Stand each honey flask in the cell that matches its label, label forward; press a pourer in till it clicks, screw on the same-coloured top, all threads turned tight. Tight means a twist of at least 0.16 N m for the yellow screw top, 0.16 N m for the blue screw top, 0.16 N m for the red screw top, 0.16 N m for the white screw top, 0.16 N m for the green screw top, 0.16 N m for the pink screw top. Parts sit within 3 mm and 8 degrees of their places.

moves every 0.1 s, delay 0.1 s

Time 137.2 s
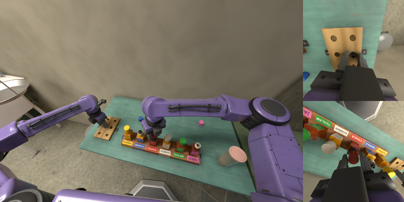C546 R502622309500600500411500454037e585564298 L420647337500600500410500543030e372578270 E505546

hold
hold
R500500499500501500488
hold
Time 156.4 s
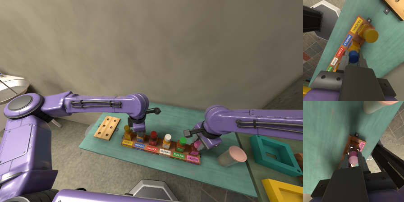C546 R554622297500600499525499403028e610524251 L485622313499600500494500600028e402564304 E505546

L500503501500542500500
L500503501500520500500
hold
hold
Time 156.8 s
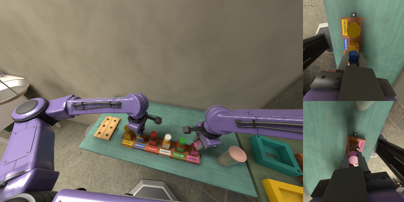C546 R554622297500600500515500401028e608522251 L485622313500600500541500591028e402570304 E505546

hold
R500500501500500500500 L500500501
hold
hold
hold
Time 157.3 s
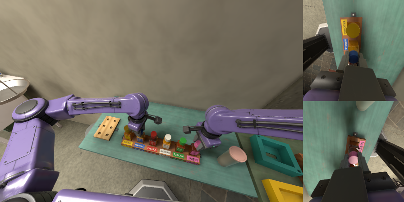C546 R554622296500600500515500401028e608522250 L485622313500600500541500591028e402570304 E505546

hold
R500500500500500500510 L500500500500500500510
L500500500500500500509
hold
hold
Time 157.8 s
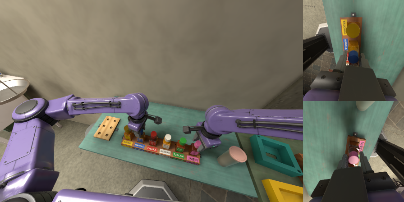C546 R554622296500600499515500401038e608522250 L485622313500600500541500591038e402570304 E505546

R500500500500494500500 L500500500500494500500
R500500500501473500500e511513503 L500500499500473500500
R500500500501450500500 L500500499500450500500
R500500500500436500500e524528505 L500499499500437500500e500480498
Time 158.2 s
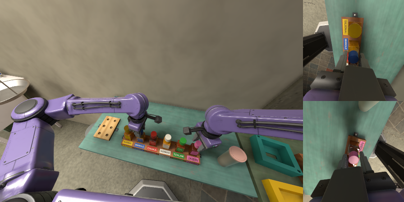C546 R554622296500600500535500406038e611526251 L485622312500600500521500598037e402567303 E505546

R500500500500433500500 L501499500500433500500
R500500500500433500500e520529506 L500500500500432500500e502480497
R500500500500433500500 L500500500500432500500
R500500500500432500500e515526505 L500500500500432500500e503480496
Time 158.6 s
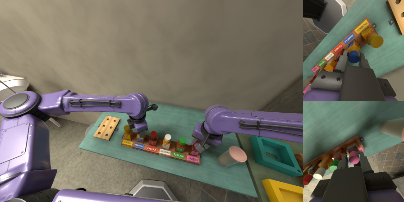C546 R554622296500600500590500457038e617534252 L485622312500600500448500586037e402561302 E505546

R500500500500432500500 L500500500500432500500
R500500500500432500500e511522503 L500500500500432500500e504479495
R500500500500433500500 L500499500500433500500
R500500500500433500500 L500500500500433500500e507479495
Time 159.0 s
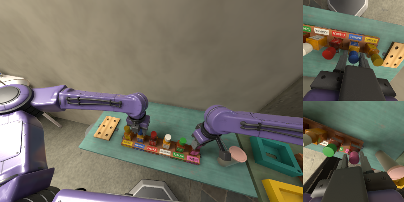C546 R554622296500600500590500543038e622543254 L485622312500600500401500514037e403553301 E505546

R500500500500433500500 L500500500500432500500
R500501500500432500500e506517503 L500500500500432500500e508477494
R500501500501432500500 L500499500500432500500
R500500500501432500500 L500499500500433500500e510476491
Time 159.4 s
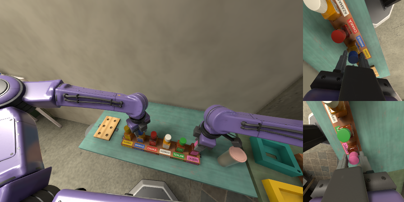C546 R554622296500600499514501599038e625551255 L485622312500600500435500424037e406542298 E505546

R500500500500432500500 L500500500500433500500
R500500500500432500500 L500500500499432500500e513476490
R500500500500433500500 L500500501499432500500
R500500500500433500500e503513501 L500500500500432500500e516474487
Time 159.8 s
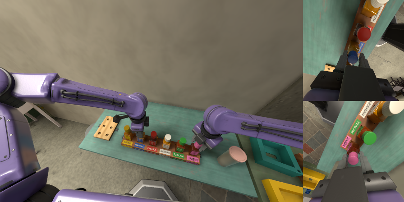C546 R554622297500600500440500580038e626554256 L485622312500600500506500400037e410534295 E505546

R500500500500432500500 L500500500500433500500
R500500500500432500500 L500500500500433500500e520474484
R500500500500432500500 L500499500500433500500
R500500500500433500500 L500499500500432500500e525475481
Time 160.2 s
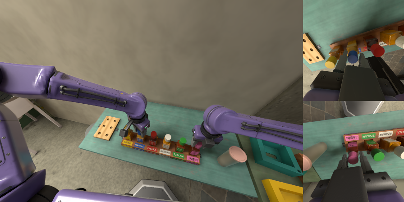C546 R554622297500600500400500505038e627558256 L485622313500600500581500442037e417524289 E505546

R500500500500432500500 L499500500500432500500
R500500499500432501500 L499500500500432500500
R499500499500438501500 L499500500500438500500e528481480
R500500500500459500500 L500499500500460500500
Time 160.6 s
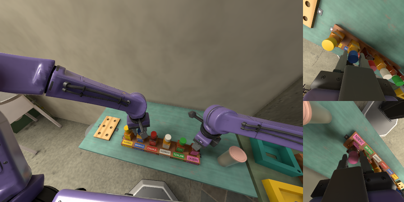C546 R554622296500600500442500419038e628561256 L485622313500600500593500537037e430513279 E505546

hold
R499500501500496500500
R499500500 L499500500500500500500
hold
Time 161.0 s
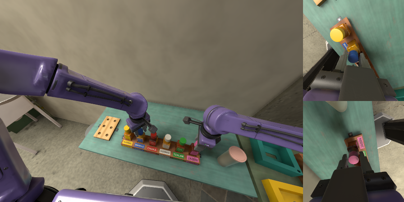C546 R554622296500600500464500407038e628562257 L485622313500600500581500558037e432512278 E505546

hold
R500500500500500500487 L501500500500500500488
hold
hold
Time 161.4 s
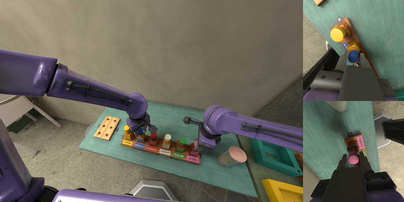C546 R554622297500600500464500407028e628562257 L485622313500600500581500559029e432512278 E505546

hold
R500500500500506500500 L500501500500506500500
R500500500500525500495e501500499 L500501500500525500495
R500500500500546500500 L500501500500546500500
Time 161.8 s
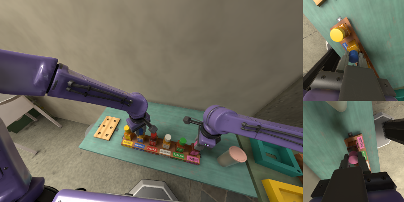C546 R554622297500600500462500407028e628562257 L485622313500600500582500557029e432512278 E505546

R500500500500559500500 L500501500499559499500e471520520
R499500500500562500500 L500501500499562499500e470523522
R499500500500562500500 L500501500500562499500
R499500500500563500500e499493499 L501501500500562499500e475526520
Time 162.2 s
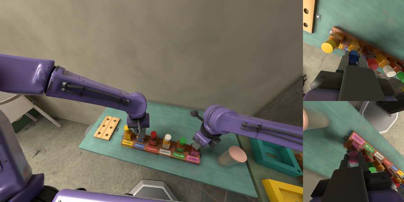C546 R554622297500600500413500451028e627560256 L485622313500600500600500494029e423518284 E505546

R500500500500563500500 L501501500500563500500
R500500500500563500500 L501501500500563500500e479528518
R500500500500563501500 L501501500500562499500
R499500499500563501500 L500501500499562499500
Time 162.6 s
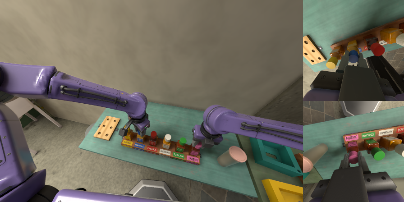C546 R554622297501600500405501531028e627556256 L485622313499600500564501423029e415527291 E505546

R499500499500563501500e498493498 L500501500499562499500e484527513
R499500500500563500500 L501501499499562499500
R499500500500563501500 L500501499500562499500e486527510
R499500500500563501500 L500501499500562499500
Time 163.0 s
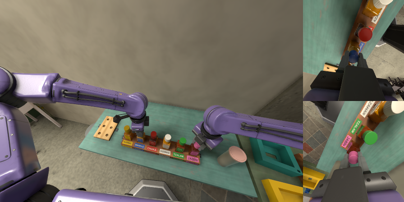C546 R554623296501600500458501591028e626553256 L485622313499600500488500401029e409537296 E505546

R499501500501562501500e497491497 L500501500500562500500e490525508
R499501500500562501500 L500501500500563500500
R499501500500563501500 L500501500500563500500
R499501501500563501500e495487498 L500502500499562499500e493523507
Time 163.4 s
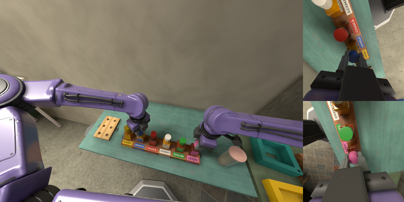C546 R554622296501600500546500589028e624547254 L485622313499600500414499450029e405547300 E505546

R498501501500563501500 L500502500499562499500
R499501501500563501500e494486498 L500502500500562499500e494524505
R499501501500563501500 L500501500500562499500
R499501500501563501500e491483496 L501501500500562499500e496523504
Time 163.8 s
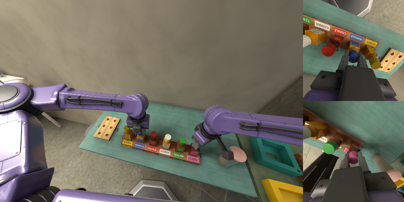C546 R554623296501600500597500526028e621541254 L485622313499600500404499528029e403555302 E505546

R499501500501563501500 L501501500500563499500
R499501500500563501500e488480496 L501501500499560499500e497522503
R499501501500562501500 L500501500499549499500
R499500501500559500500e484478497 L500501499499535499500
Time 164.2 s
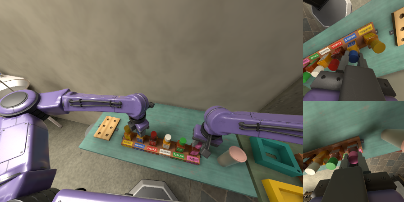C546 R554623296500600500585500447028e616532252 L485622313499600500452499588029e402563303 E505546

R499500501500548500500 L500501499500519500500
R499500500500535501500
R500500500501519501500 L501501499
hold
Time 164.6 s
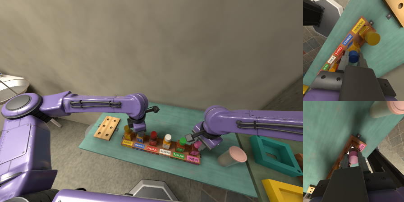C546 R554623296501600499542499409028e611526251 L485622313500600500473500596029e402564303 E505546

hold
R499500501
hold
R499500501500504501500
R499500501500523501500e494493498
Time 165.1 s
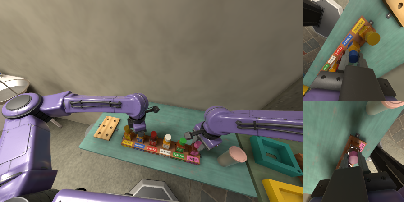C546 R554623296501600500539500408028e610525251 L485622313500600501473499596029e402564303 E505546

R499500501501538501500
R499500501501533501500
R500500501501517500500
R500500501
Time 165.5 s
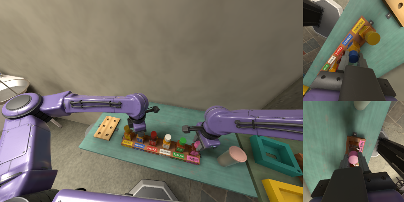C546 R554623296500600500506500400029e607521250 L485622313500600501473499596029e402564303 E505546

hold
hold
L500500500500500500500
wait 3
R500500501500501500525 L500500500500500500525
hold
